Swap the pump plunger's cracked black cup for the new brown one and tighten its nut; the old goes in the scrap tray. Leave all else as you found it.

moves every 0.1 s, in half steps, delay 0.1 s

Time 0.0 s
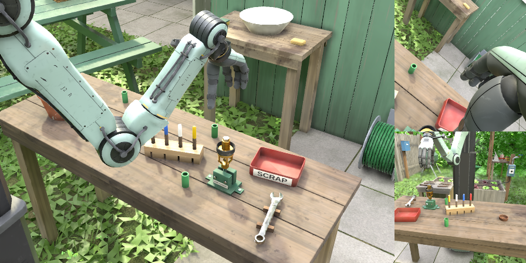C534 R519646514500600500548500588115t519487648i527625649m505626650r484626645e453647457

hold
E510502
E535506
E568511
E599515
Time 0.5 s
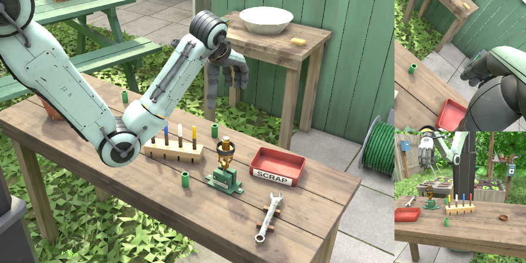C534 R519646514500600500548500587115t519487648i527625649m505626650r484626645e453647457

E617518
E619519
E602516
E570511
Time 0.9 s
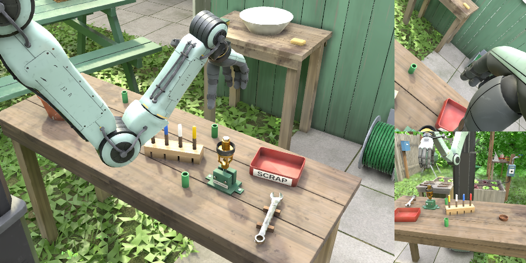C534 R519646514500600500548500587115t519487648i527625649m505626650r484626645e453647457

hold
hold
hold
hold
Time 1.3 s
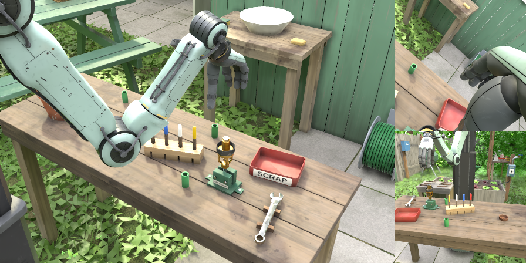C534 R519646514500600500548500587115t519487648i527625649m505626650r484626645e453647457

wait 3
Rm500498500
Ri497500500m500477498r500488501
Ri495500500m501448482r500451492
Ri493500499m502436455r502430465
Rm502454450r503441438
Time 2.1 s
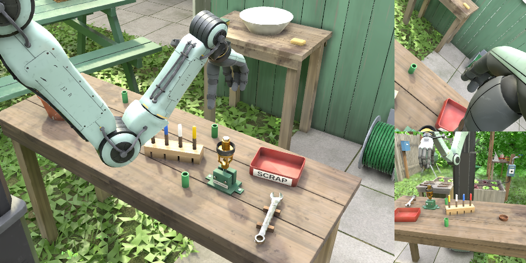C534 R519646514500600500548500587105t519487648i525625649m505598646r484606646e453647457

Rm502481465r504473445
hold
Rm500498492r500500491
Ri500501500m500500494
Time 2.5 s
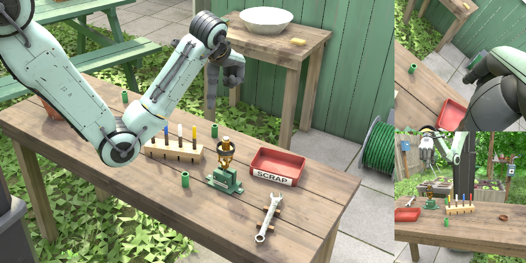C534 R519646514500600500548500587081t520487647i520621650m508553595r487548582e453647457

R500504497500508500500t500503501i500497500m500500496
R500510497500520500500t500507501i500494500
R501518494500536500500t500510501i500491500
R501526492500552500500t500511500i500490500
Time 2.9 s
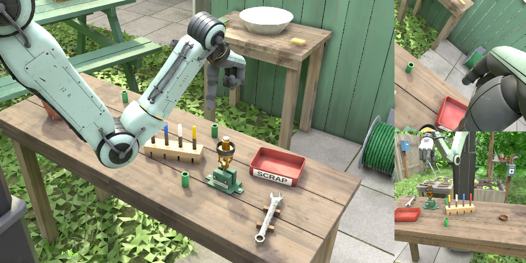C534 R520647513500600500555500584075t520490648i520617650m508553590r487548580e451648456

R503530490500562500500t500510500i500490500
R503532490499566498500t500510500i500490498
R502532489499566498500t500510500i500490492
R502532489499564498500t500510495i501490486
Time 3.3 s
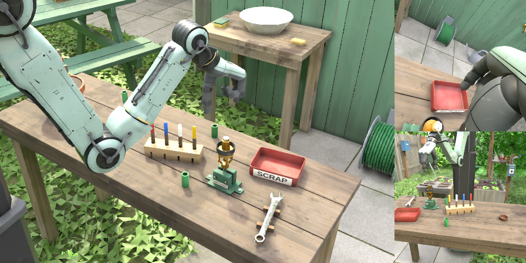C534 R520654511499600500586501551055t520504649i520604650m508553590r487548580e442651455

R503532490499566498500t501511488i502491483
R503534490500566500500t501510484i502491489
R504532489500566500500t501507487i501491495
R503532488497566500500t501507491i501490499
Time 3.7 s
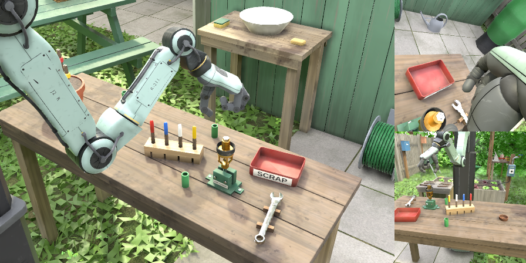C534 R521661509499600501600500503034t521518638i522590631m508553590r487548580e437652457

R503532490497564500500t501508496i501494500
R501530492499560498500t501510498i501496500
R502524493500548500500i500498500
R501518494498534501500t500499500i500498499
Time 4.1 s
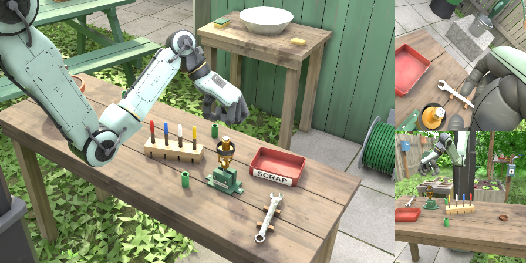C534 R521668506500600500589500455019t522528629i523581631m508553590r487548580e438651462

R502508496498520501500t500499498i501494498m500500498r500500498
R502502499t500498500i500499500m500499500r500501500
R500500500500500500500t500504500i500501501m500500501r500500501
Rt500503500i500499500m500500501r500500501
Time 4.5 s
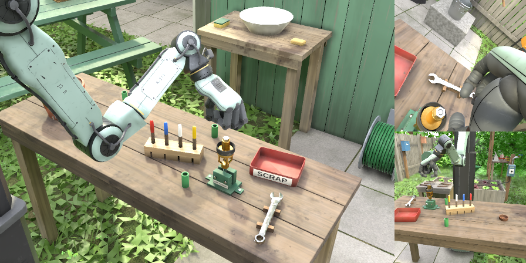C534 R522670506500600500580500441016t522530628i524576630m508552589r487548579e440649464

Rt500500499i500501500
R501512502t500501500
R504528502
R507540502
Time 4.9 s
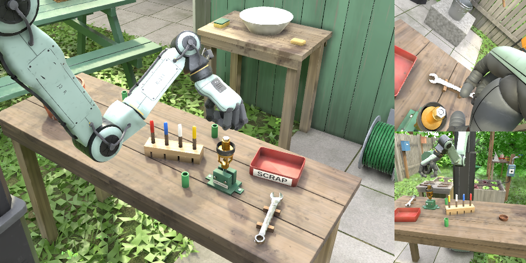C534 R522671506500600500581500441015t522532628i524578630m508552590r487548580e440649464

R508548504502498499500
R507544502t500503500i500496500
R503534500t500505500i500495500
R501520502500500500500
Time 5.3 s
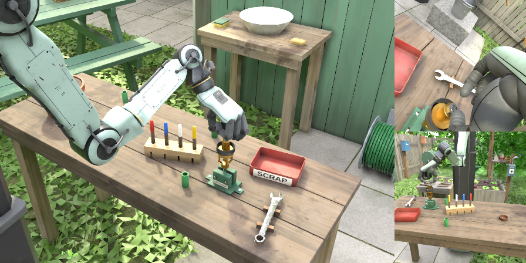C534 R523681506500600500581500442012t522533629i523578630m508552590r487548580e439650462

R500508500t500499500i501495500
Ri500495500
Ri500495500
Ri500495500
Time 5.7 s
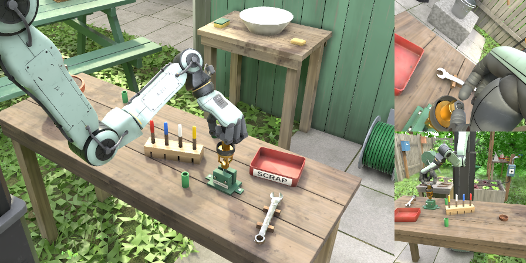C534 R523683507500600500581500442008t522535629i524571631m508552590r487548580e438651462

Ri501495500
R500500500500478500500i501495500
R503500500500442500500i500499500
R502500499500424500500t500504499i500498498m500500499r500500499
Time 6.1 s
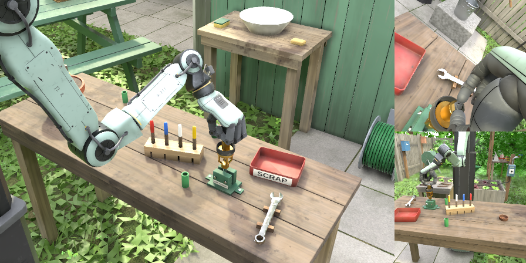C534 R523684507500600500585500447006t522534629i525567631m508552590r487548580e437651461

R500500500502422499500t500507498i501495497m500500496r500500496
R501500502502426499500t500508497i501493496
R501500502502430499500m500500496r500500496
R501500502502432499500m500500496r500500497
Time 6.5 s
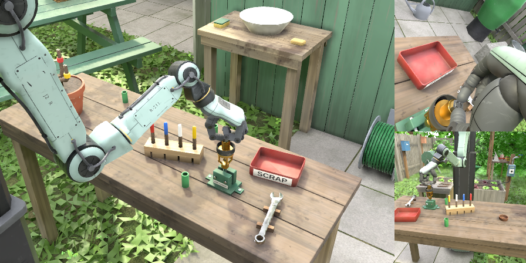C534 R524683507500600500600500502004t523536629i524568631m508552586r487548576e431654451

R502500499502434499500t500505497m500500496r500500497
R500500500500436500500m500500496r500500497
R500502500500436500500m500500496r500501497
R500502500501434502500
